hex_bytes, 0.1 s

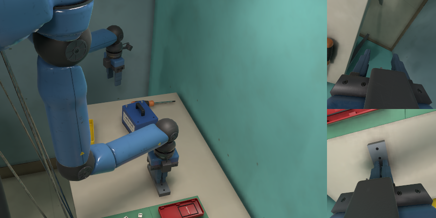R 79 1042 907, -1 100 0, -96 -1 -29, 8. L -134 1016 1442, 0 100 0, -60 0 80, 55. Base. Camera 1076, 5 63 78, 100 -9 0

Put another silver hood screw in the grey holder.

800805810800800800FFF8008008008008008006AD800800800
